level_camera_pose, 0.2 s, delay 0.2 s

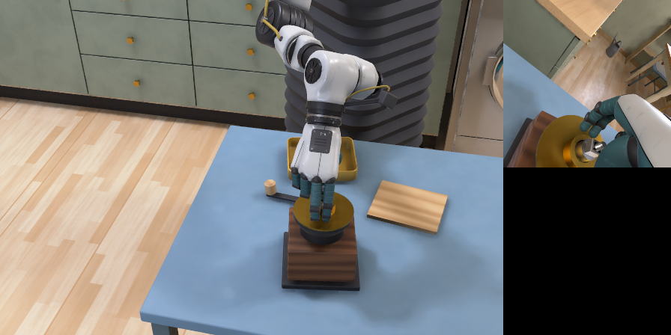R 106 751 869, -1 100 1, -22 1 -97, 49, tips 15 14 124, 24 78 126, 7 79 126, -10 42 61, -21 39 55. Base. Camera 902, -2 61 79, 100 3 0
R526688467499600501478501403049t500500500i500500500m500500500r500500500l500500500 B500500500

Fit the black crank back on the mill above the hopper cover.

R526678467499600501478501403049t500501500m500501500r500498504l500500503
